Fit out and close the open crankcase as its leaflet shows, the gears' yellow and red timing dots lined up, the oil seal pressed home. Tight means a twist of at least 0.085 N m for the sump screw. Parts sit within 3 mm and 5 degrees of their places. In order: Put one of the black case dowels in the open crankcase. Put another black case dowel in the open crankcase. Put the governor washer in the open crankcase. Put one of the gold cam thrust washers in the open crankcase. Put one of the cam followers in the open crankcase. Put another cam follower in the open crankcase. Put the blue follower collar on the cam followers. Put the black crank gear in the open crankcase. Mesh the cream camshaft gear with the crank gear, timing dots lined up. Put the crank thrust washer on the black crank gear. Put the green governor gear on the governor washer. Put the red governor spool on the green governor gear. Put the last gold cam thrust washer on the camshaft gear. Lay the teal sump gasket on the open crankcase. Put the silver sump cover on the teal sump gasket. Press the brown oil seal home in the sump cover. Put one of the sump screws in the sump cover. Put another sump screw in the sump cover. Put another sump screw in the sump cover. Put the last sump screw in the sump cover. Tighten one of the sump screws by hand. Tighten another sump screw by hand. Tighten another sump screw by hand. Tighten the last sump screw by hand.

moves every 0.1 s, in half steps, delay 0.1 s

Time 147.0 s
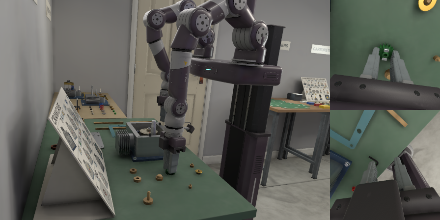C513 R504589574500600500539500592038e483466567 L510604461500600500552500414025e519477466

L502500501500500500475
hold
hold
hold
L502486501
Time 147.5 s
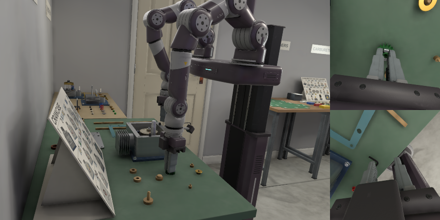C513 R504589574500600500539500592038e483466566 L510604461500600500552500414012e519477466

L502464501
L501448506500496500500
L500444514500488500500
L497448525500478500500
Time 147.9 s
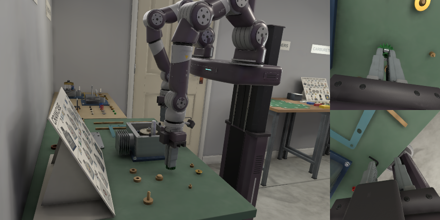C513 R504589574500600500539500592038e483466566 L510598461500600500553500415012e519471466

L495456535501468498500e504460532
L494464540501464498500e511470540
L493466541500462500500e508472540
L493466541500462500500e505472538
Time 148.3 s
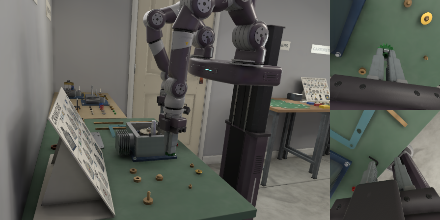C513 R504589574500600500539500592038e483466566 L508587469500600500572500431012e521460475

L493466541500462500500
L493468541500460500500
L493466541502460501500
L493466541503462500500
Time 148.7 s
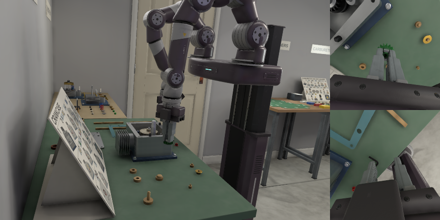C513 R504589574500600500539500592038e483466566 L507581477500600499588500452012e522455482

L493468541501462498500
L493476541500462500500
L493488541502460501500
L494496540502460501500
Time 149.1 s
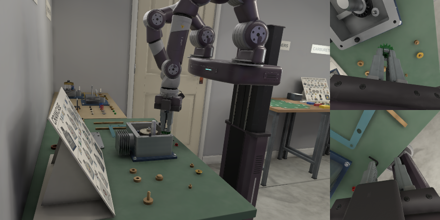C513 R504589574500600500539500592038e483466566 L505574485500600499598500479012e522449489

L492498539500462500500
L491498540500462500500
L493498541502462501500
L495500538502464501500
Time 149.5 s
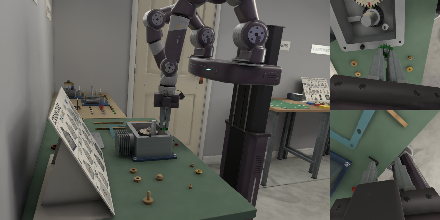C513 R504589574500600500539500592038e483466566 L502574494500600499600500509012e521449495

L495504535500466500500
L494514525500474500500
L498526513
L501526506502496501500
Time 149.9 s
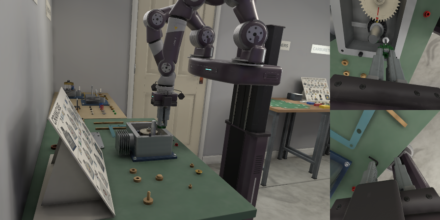C513 R504589574500600500539500592038e483466566 L501576501500600499595500532012e519450501

L502512501
hold
hold
hold
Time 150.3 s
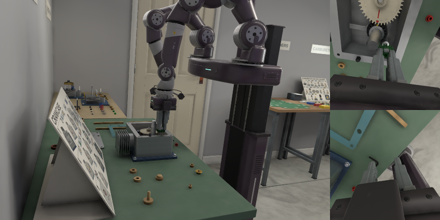C513 R504589574500600500539500592038e483466566 L501579502500600500594500534012e518454501

hold
L503506500
L503512500500498500500
L503514500
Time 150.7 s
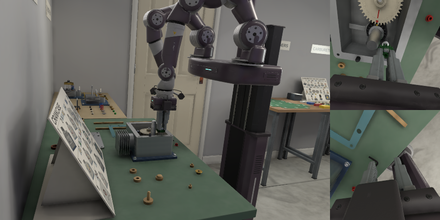C513 R504589574500600500539500592038e483466566 L501580502500600500594500534012e517455501

L500514500
L500518500
L502520501
L502518501
